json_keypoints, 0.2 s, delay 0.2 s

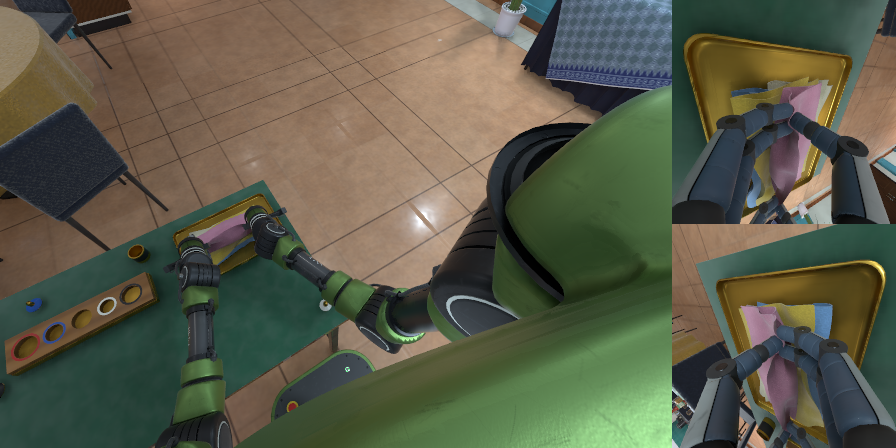R 635 -81 55, 47 0 -88, -88 0 -47, 0, tips 0 -10 143, 12 1 145, -12 0 145. L 635 109 55, 47 0 -88, 88 1 47, 0, tips 0 14 142, 12 0 141, -12 4 144. Base. Head -32 60. Camera 90 -35 902, 42 -27 -87, -53 -85 0
{"right": {"points": [578.8, -80.2, 160.8, 644.0, -80.6, 59.5, 626.3, -80.6, 50.1], "thumb": [0.0, -10.0, 143.0], "index": [11.5, 0.8, 145.0], "middle": [-11.5, -0.2, 144.8]}, "left": {"points": [578.4, 108.9, 161.0, 643.6, 109.3, 59.8, 626.0, 109.2, 50.4], "thumb": [0.0, 14.4, 142.0], "index": [11.5, 0.4, 141.3], "middle": [-11.5, 4.3, 144.2]}, "base": [0.0, 0.0, 0.000], "head": [-0.559, 1.047]}

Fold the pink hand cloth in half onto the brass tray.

{"right": {"points": [573.6, -80.4, 158.5, 638.7, -80.9, 57.3, 621.1, -80.9, 47.9], "thumb": [0.0, 9.3, 132.5], "index": [11.5, -15.5, 135.9], "middle": [-11.5, -15.5, 136.5]}, "left": {"points": [573.8, 109.3, 158.8, 639.0, 109.8, 57.5, 621.3, 109.6, 48.1], "thumb": [0.0, -1.2, 134.9], "index": [11.5, 6.3, 138.3], "middle": [-11.5, 18.0, 136.5]}, "base": [0.0, 0.2, 0.000], "head": [-0.557, 1.047]}
